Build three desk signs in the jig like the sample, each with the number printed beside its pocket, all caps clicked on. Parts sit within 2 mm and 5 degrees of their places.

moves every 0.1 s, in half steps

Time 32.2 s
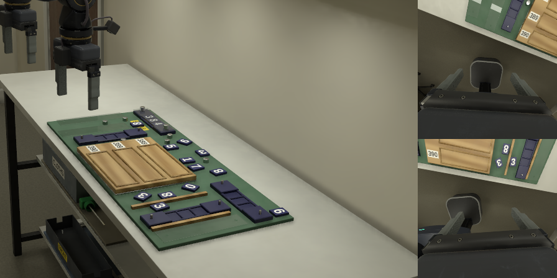C521 R436616595500600500569500428110e373535554 L383616679500600500569500428110e307538671

R498498499 L498498499
B503498498
B510492493
B520484485
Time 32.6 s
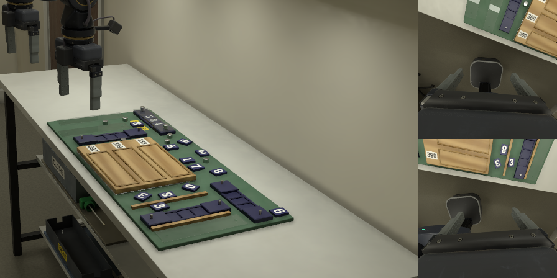C521 R438615594500600500568500427110e375535553 L386616679500600500568500427110e310538671

B531475478
B539468472
B545462468
B548459464
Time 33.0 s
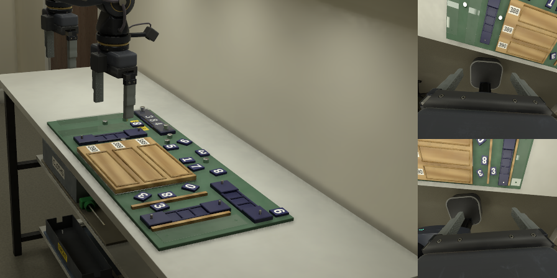C521 R460616584500600500562500421110e391535549 L415616673500600500562500422110e335538671

B550458463
B551457462
B549459464
B545463467
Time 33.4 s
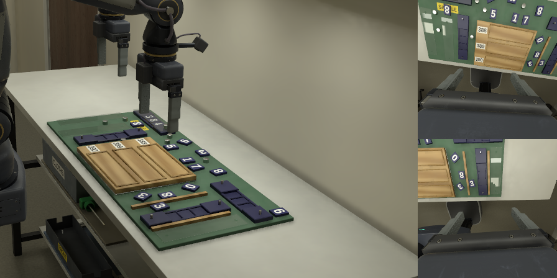C521 R484616569500600500553500415110e412535542 L449616662500600500553500415110e369538669

B538469472
L493498502 B529476479
R493496503 B520484486
B509493493
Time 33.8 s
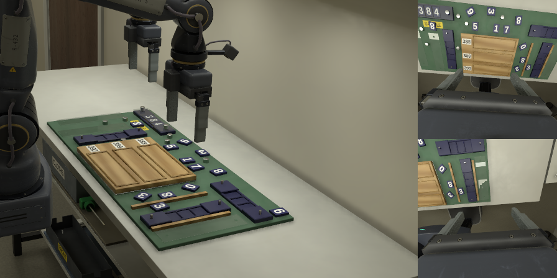C521 R496616560500600500548501412110e424535536 L466616655500600500549500413110e389538666

hold
hold
hold
hold
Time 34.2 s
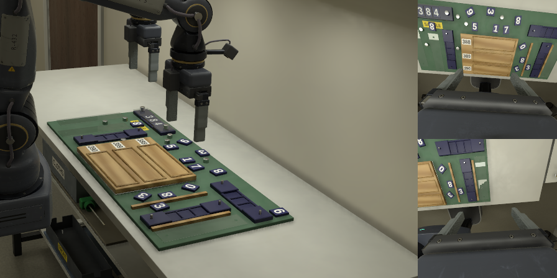C521 R496616560500600500548500412110e424535536 L466616655500600500549500413110e390538666

hold
hold
hold
E507504
E527518
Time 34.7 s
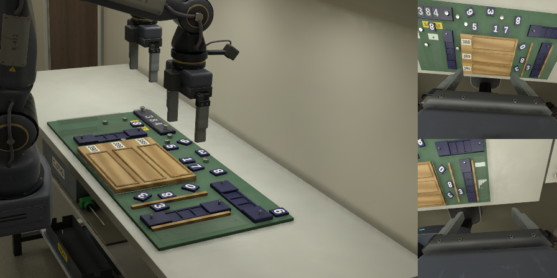C521 R496616560500600500548500412110e424535536 L466616655500600500549500413110e390538666

E553536
E569547
E565544
hold
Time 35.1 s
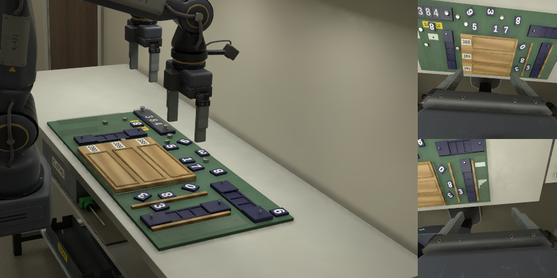C521 R496616560500600500548500412110e424535536 L466616655500600500549500413110e390538666

hold
hold
hold
hold
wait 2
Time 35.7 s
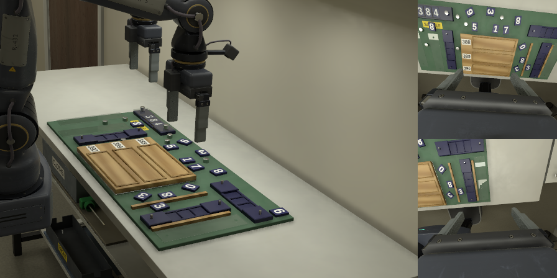C521 R496616560500600500548500412110e424535536 L466616655500600500549500413110e390538666

R497516496500500500460 L494510515500500500460
R496538491500500500460 L490522531500500500460
R497566485500500500460 L485538551500500500460
R496584482 L482550565
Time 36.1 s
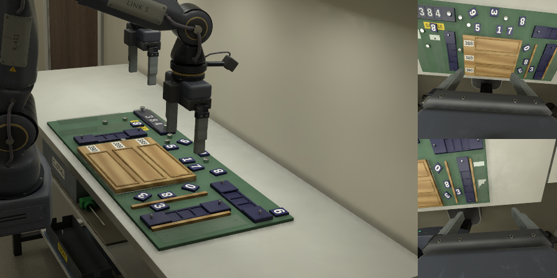C521 R496623558500600500548500412106e426535537 L464621661500600500549500413102e390538668

R496600479500500500460 L477560579500500500460
R496604479498500499465 L477564583500500500469
R495604481 L476570585
R496592486 L476572585
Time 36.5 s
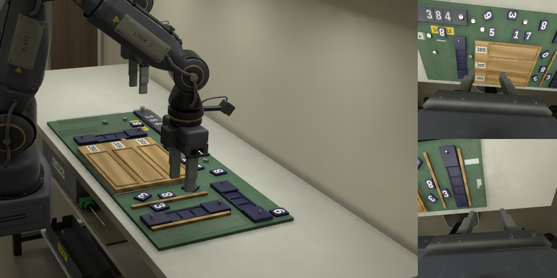C521 R495645554499600500548500412056e436538539 L460634678499600500549500413056e390540674

R498568492501500498500 L476572580
R496546495 L477572579
R497524498 L477578579
L479578575
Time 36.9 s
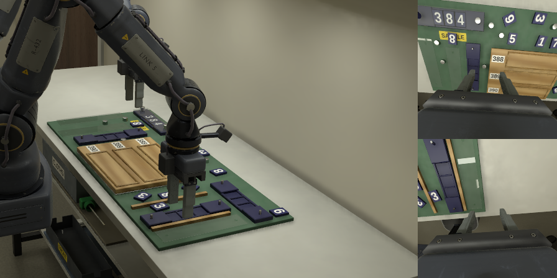C521 R495656553500600500548500412056e443540541 L456650694499600500549500413056e394545682

L484576562
L486572550
L489560533
L493540517
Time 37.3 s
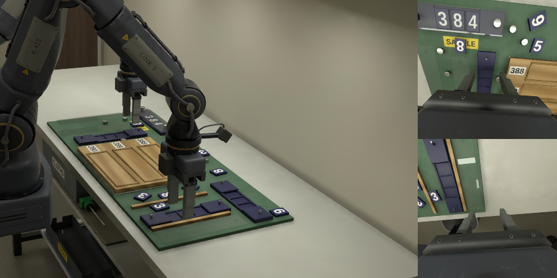C521 R495656553500600500548500412056e443540541 L453665705499600500549500413056e400552688

L497520505
hold
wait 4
L497498501
hold
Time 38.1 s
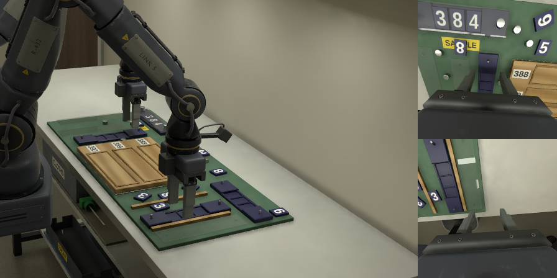C521 R495656553500600500548500412056e443540541 L453668706499600500549500413056e401553689

hold
L498498499
hold
L498500499
L498514499499498497500
L498528499
R497498501 L498532499
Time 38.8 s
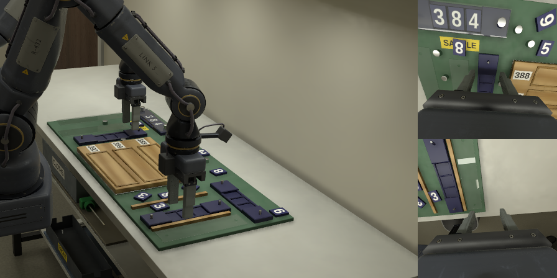C521 R495656553500600500548500412056e443540541 L453671706500600500549500413056e402554690

L498528499
L496520500
L497514501
hold
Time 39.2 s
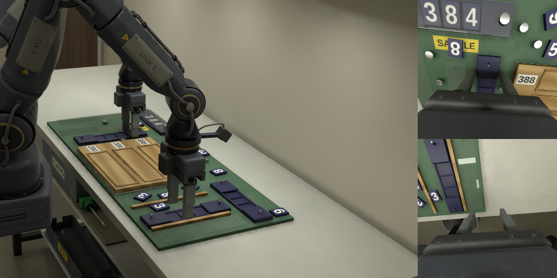C521 R495656553500600500548500412056e443540541 L453675706500600500549500413056e404557691

hold
L498498499
hold
L498498499500500500460
L498498499500500500460
L498498499500500500460
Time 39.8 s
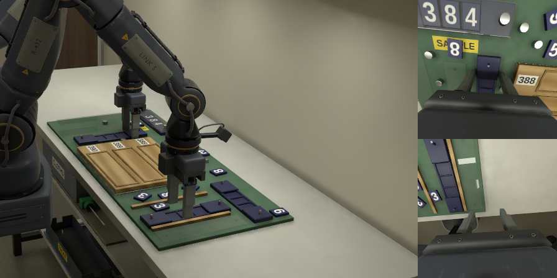C521 R495656553500600500548500412056e443540541 L453676706500600500549500413056e404557691

hold
L498500499500500500460
L498500499500500500490
L498500499500500500490
L498500499500500500490
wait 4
L498488499
L499474497500498500500
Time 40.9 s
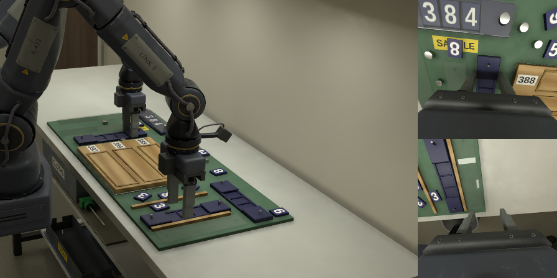C521 R495656553500600500548500412056e443540541 L453675706500600500549500413048e404556691

L500462488500482500500
L499458472500462500500
L503460449500446500500
L506468432500436500500
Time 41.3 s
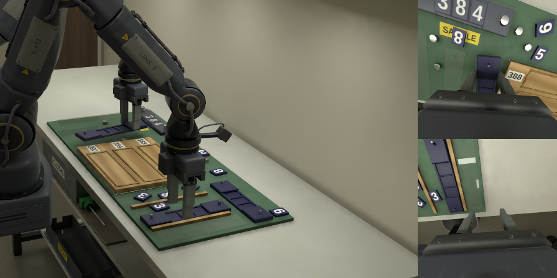C521 R495656553500600500548500412056e443540541 L453667700501600500568499427048e402551684

L506480423499434502500
L506486419499432502500
L506492419500432500500
L506496419500434500500
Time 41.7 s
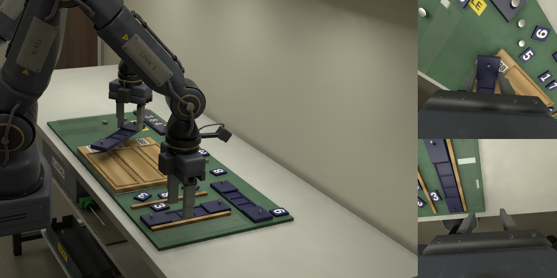C521 R495656553500600500548500412056e443540541 L455664684500600500594500467048e404547671

L505498416500432500500
L506502419499432502500
L506504428500434500500
L504506436498436499500
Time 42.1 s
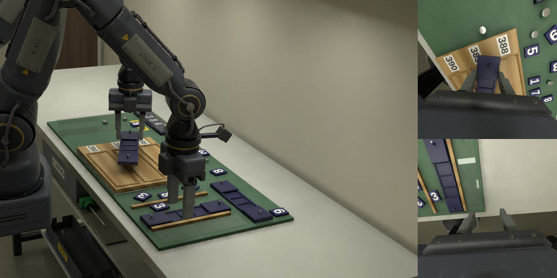C521 R495656553500600500548500412056e443540541 L457665667500600500599500515048e408546657

L502508451498440499500
L500508468498450499500
L500506484500470500500
L498500495
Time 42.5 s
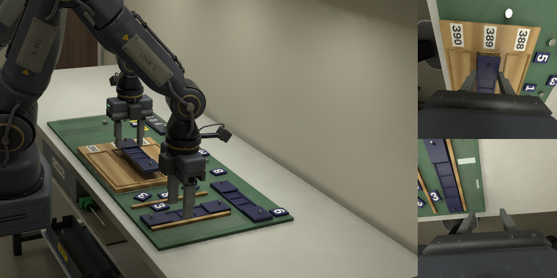C521 R495656553500600500548500412056e443540541 L457667659500600500588500548048e410547648

hold
hold
hold
hold
L499508502498498499500
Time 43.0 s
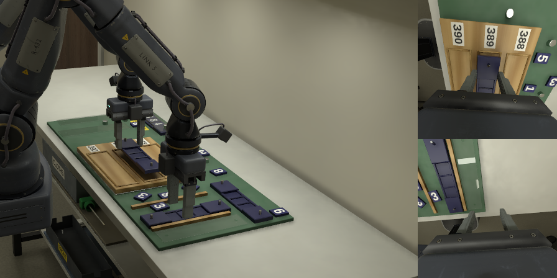C521 R495656553500600500548500412056e443540541 L457667659500600500588500548048e410547648

L499518502
L499520502
L497516501
L497510501
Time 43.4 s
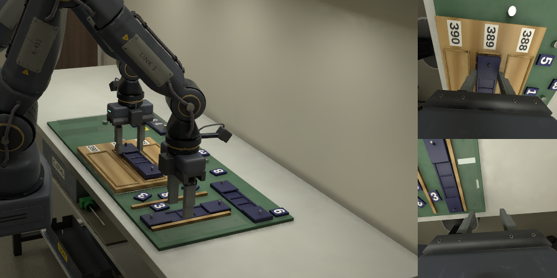C521 R495656553500600500548500412056e443540541 L457670660500600500587500549048e412549648

L497508501
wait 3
L497500501500500500510
L497500501500500500508
hold
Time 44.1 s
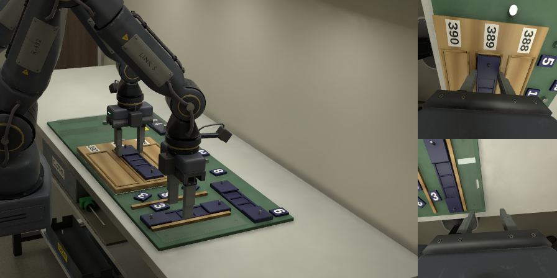C521 R495656553500600500548500412056e443540541 L457671660500600500587500549048e413549648

hold
hold
hold
L498492499
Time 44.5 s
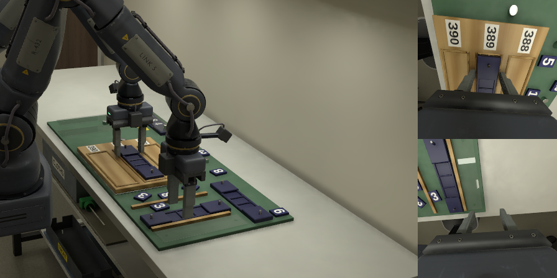C521 R495656553500600500548500412056e443540541 L457672660500600500587500549056e413549648

L498480499
L498470515500510500479
L497466542500530500500
R497498501 L496470573500548500500
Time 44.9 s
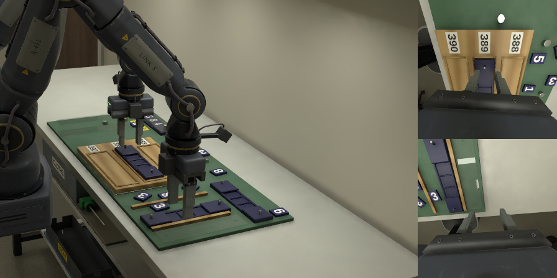C521 R495656553500600500548500412056e443540541 L457666665500600500593500537035e410547651

L494480597500562500500
L492488612500570500500
L494494613500570500500
L495498616500572500500
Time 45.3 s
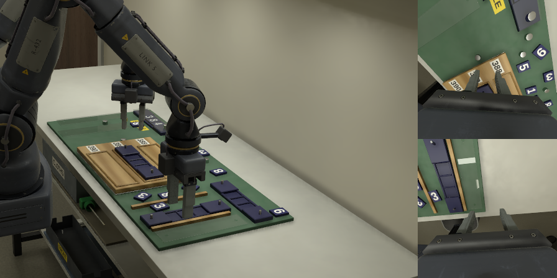C521 R495656553500600500548500412056e443540541 L456664688500600500599500489035e406547669

L494502613501570498500
L493504615501570498500
L494506613500570500500
L494510609500572500500
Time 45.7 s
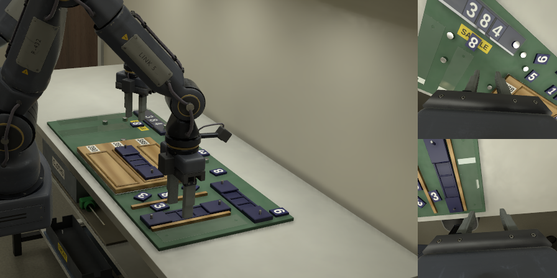C521 R495656553500600500548500412056e443540541 L456665711500600500581500442035e403552685

L495512600500572500500
L495512579501566498500
L496514557501558498500
L498510533500542500500
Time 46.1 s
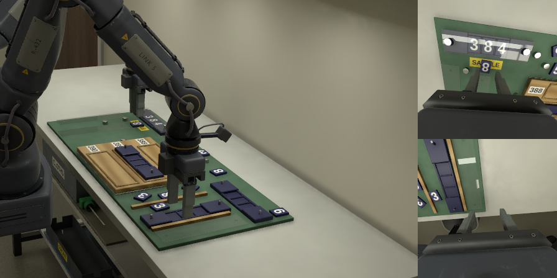C521 R495656553500600500548500412056e443540541 L455668726500600500548500413035e401559697

hold
hold
hold
L498498499501500498500
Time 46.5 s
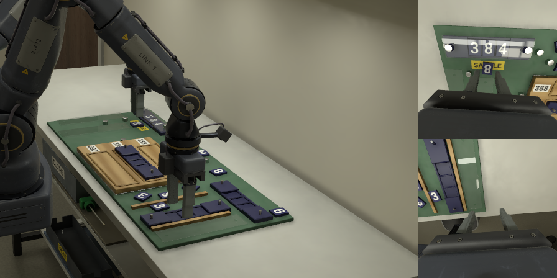C521 R495656553500600500548500412056e443540541 L455668727500600500544500410035e401560698

L498502499
L500514500
L500528500500502500500
L498534499
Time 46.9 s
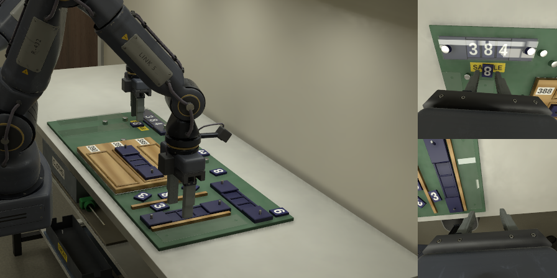C521 R495656553500600500548500412056e443540541 L455672727500600500543500410035e402562699

L498528499
L498520499
L500512500
hold
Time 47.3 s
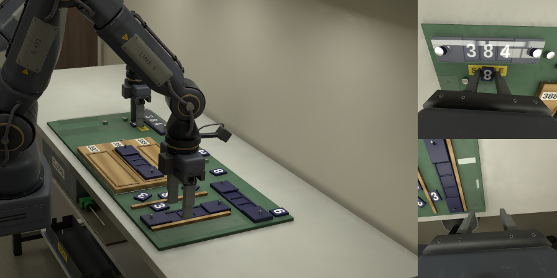C521 R495656553500600500548500412056e443540541 L455676727500600500543500410035e404564700

hold
hold
L498498499500500500465
hold
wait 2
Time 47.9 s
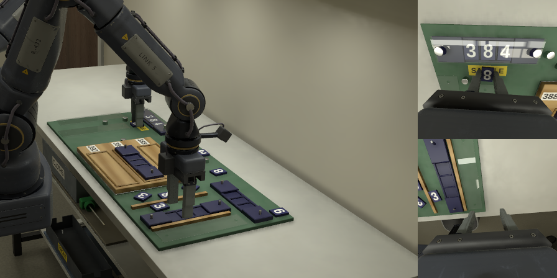C521 R495656553500600500548500412056e443540541 L455676727500600500543500410027e404564700

hold
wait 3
L498488499
L497474498500504500500
L500460488500522500500
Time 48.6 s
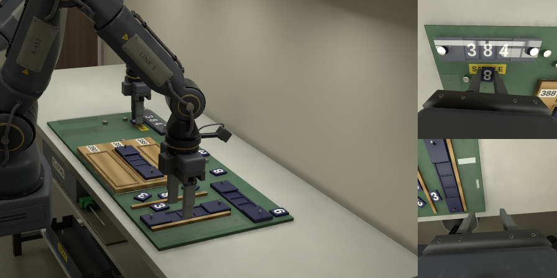C521 R495656553500600500548500412056e443540541 L455673727500600500541500409027e403563700

L501456473500546500500
L505458450500566500500
L506464432500576500500
L508472420500582500500
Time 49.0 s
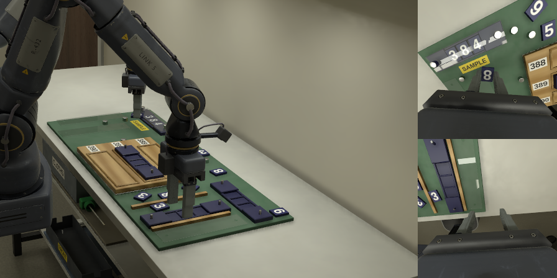C521 R495656553500600500548500412056e443540541 L456665716500600500494500400027e399558697

L507480417500584500500
L507488417500582500500
L507492417500582500500
L508492415500582500500
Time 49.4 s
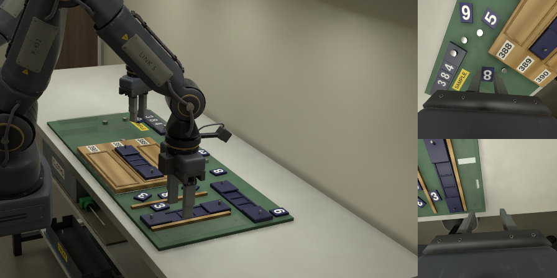C521 R495656553500600500548500412056e443540541 L458663699500600500439500421027e398555694

L508494415499582502500
L507496417499580502500
L507500417500580500500
L508500415498582499500
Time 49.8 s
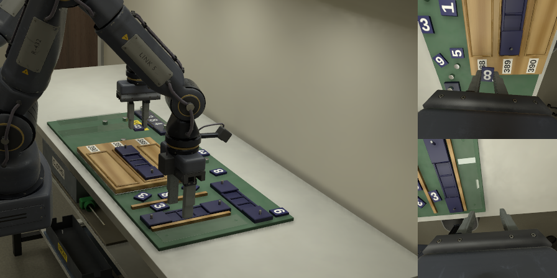C521 R495656553500600500548500412056e443540541 L460662682500600500406500467027e400554692

L508502415498582499500
L508502415500582500500
L508504420500580500500
L508506415500584500500
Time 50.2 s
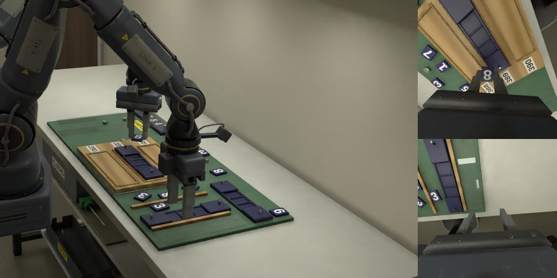C521 R495656553500600500548500412056e443540541 L462663665499600500403499526027e405556690

L506508419498582499500
L506508423498582499500
L505508434498578499500
L504510452500570500500
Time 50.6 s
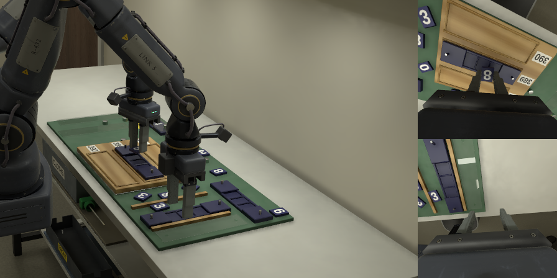C521 R495656553500600500548500412056e443540541 L464665649500600500434500575027e411560687

L502510467500560500500
L500506484498534499500
hold
L497498501500502500500
